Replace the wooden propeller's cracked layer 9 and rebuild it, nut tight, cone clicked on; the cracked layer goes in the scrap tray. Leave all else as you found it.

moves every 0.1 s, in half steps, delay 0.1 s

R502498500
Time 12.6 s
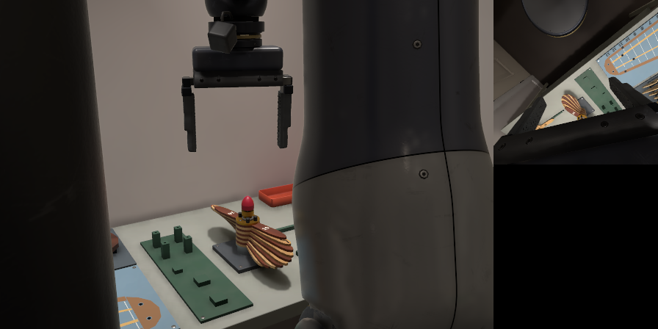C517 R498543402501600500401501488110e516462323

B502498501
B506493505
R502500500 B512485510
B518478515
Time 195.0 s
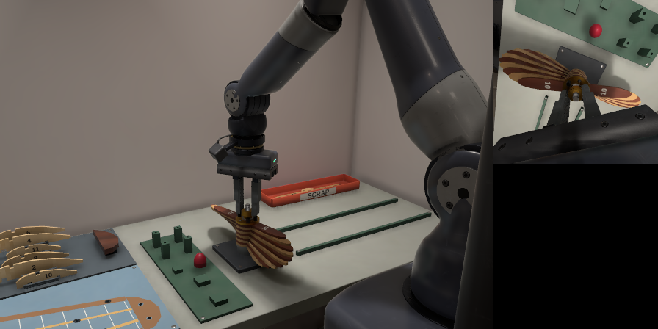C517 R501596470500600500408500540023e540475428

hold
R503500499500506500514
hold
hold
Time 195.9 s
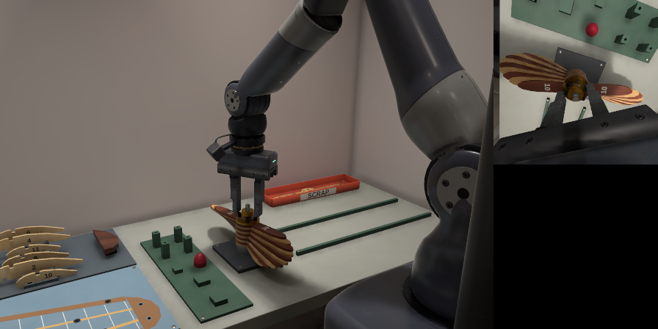C517 R501596470500600500411500545037e540475428

R499456497500496500500
R481454488502486501500
R457468476500474500500
R438484465500468500500
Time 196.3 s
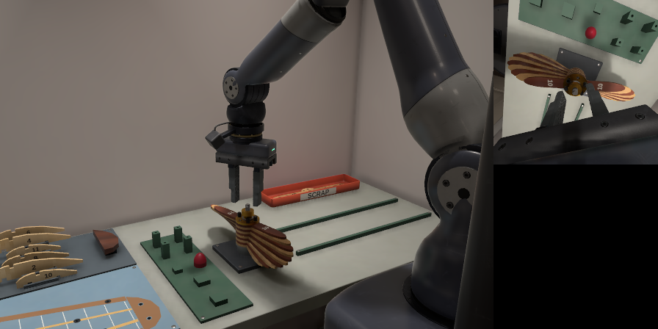C517 R499589469500600501409500541037e542472424

R429500460500466500500
R431522461500466500500
R440544466500466500500
R457564476499466502500
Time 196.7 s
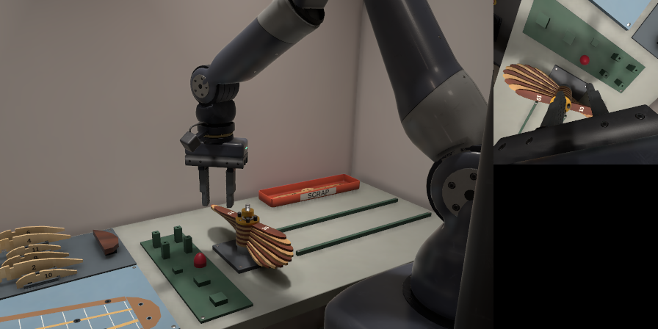C517 R485589462500600501402500517037e534475422

R475574486499468502500
R488570492500468500500
R497556497500470500500
R501530498499480502500
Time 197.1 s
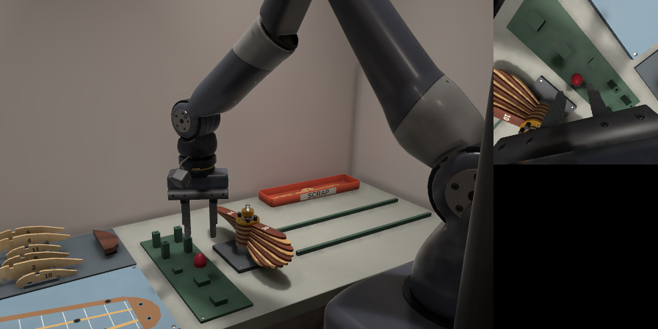C517 R478604458501600500400501493037e524483425

R503508499
hold
hold
R502498501500510500500
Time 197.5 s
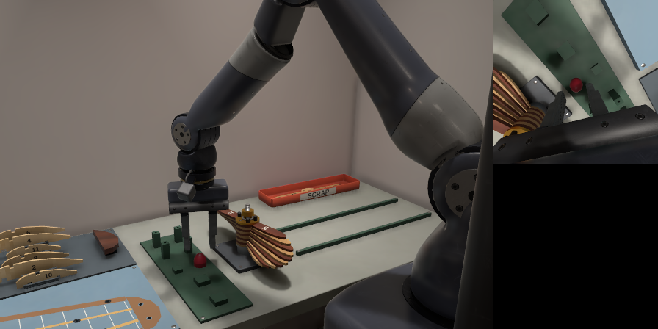C517 R477608458500600500401500484037e522485426

R502498501500520500500
R500498500500522500500
R500498500500522500500
R502498501500514500500
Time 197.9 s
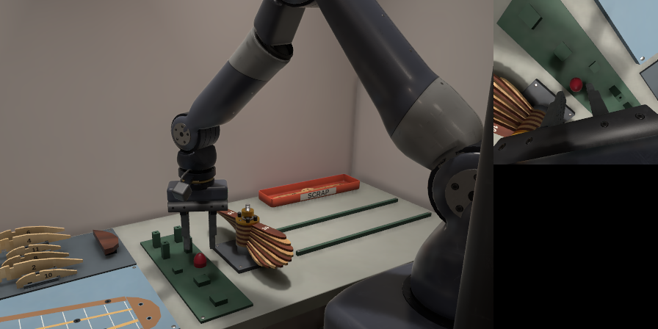C517 R477608458500600500400500495037e522485426

hold
hold
hold
R503516499
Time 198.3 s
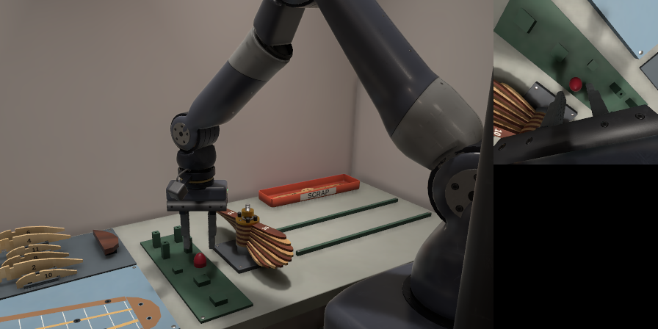C517 R477608458500600500400500501037e522485426

R502530501502500501500
R502534501
R503528499
R503524499
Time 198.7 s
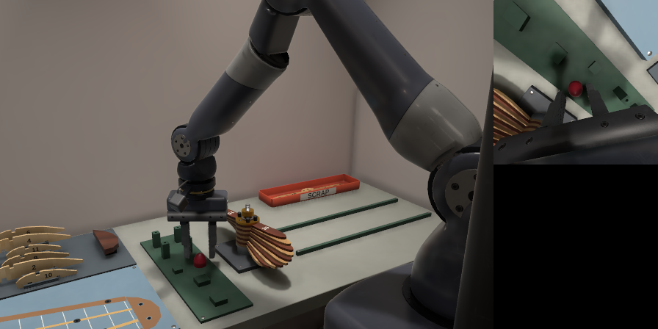C517 R477614458500600501400500501037e520488428

R500516500
R500508500
R503502499
hold
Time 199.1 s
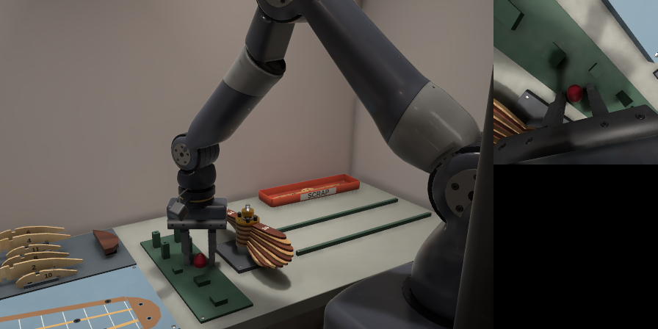C517 R477617458500600501400500501037e518490429

R503498499500500500480
hold
R502498501
hold
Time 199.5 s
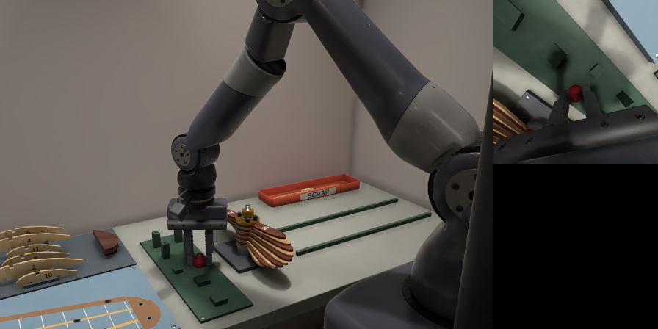C517 R477617458500600501400500501024e518490429

hold
hold
R503482499500500500490
R503464499
R503450499
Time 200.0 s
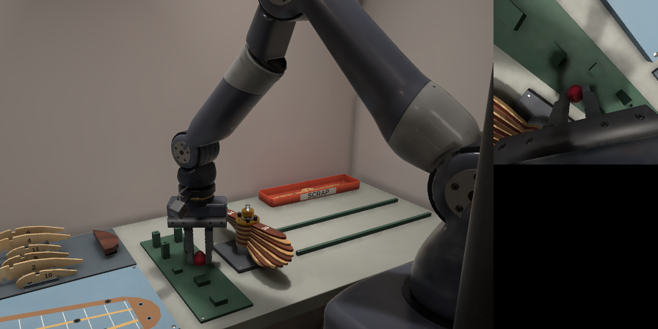C517 R477615458500600501400500501024e518489428

R503444499
R502436501
R502430501
R510426503
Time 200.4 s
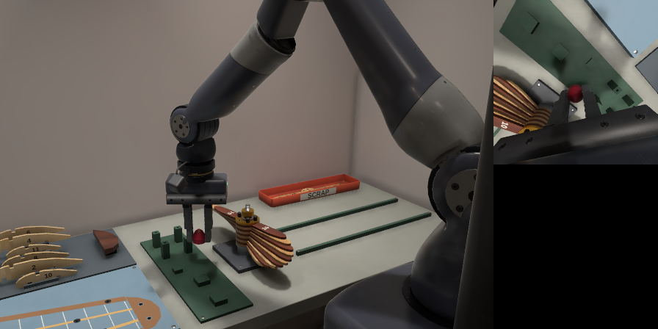C517 R477602458500600501400500501024e524483425

R520426509
R543434522
R567452534
R581474541
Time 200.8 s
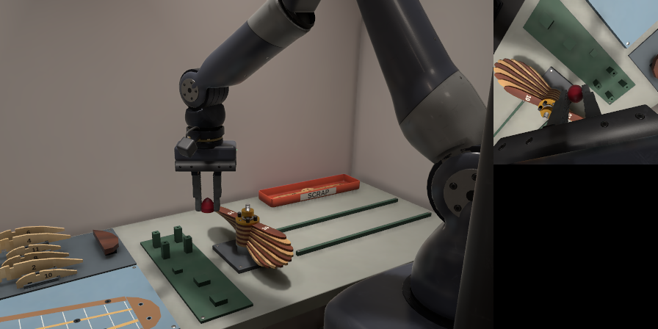C517 R483588461500600501400500501024e533475421

R583492543
R568510537
R549522524500500500500
R528518511
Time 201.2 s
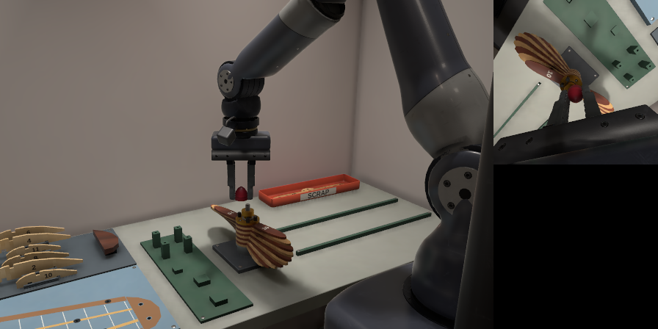C517 R499588469500600501400500501024e542472423

hold
hold
R500498500
hold
hold
